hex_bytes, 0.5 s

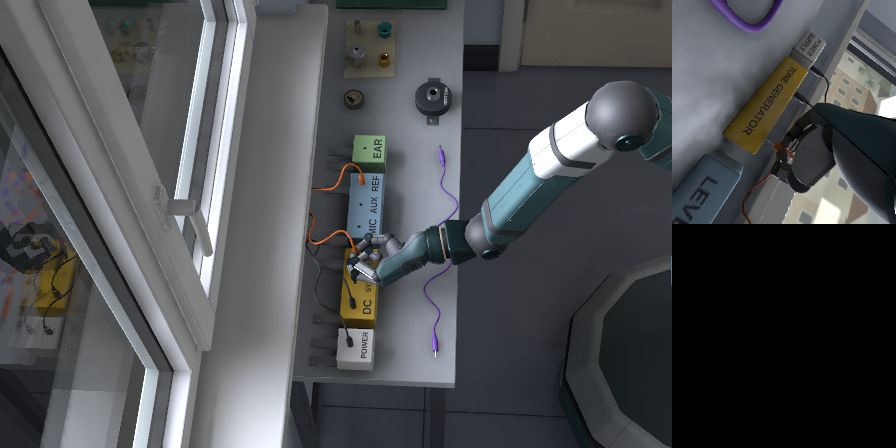R -99 1694 900, -84 19 52, -53 -2 -85, 0, tips 17 36 106, 19 54 108, 6 45 63. Camera 1766, -6 87 49, 100 7 0

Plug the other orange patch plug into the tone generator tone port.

83180B82B8057DB7BEFFF800800800800800800800800800
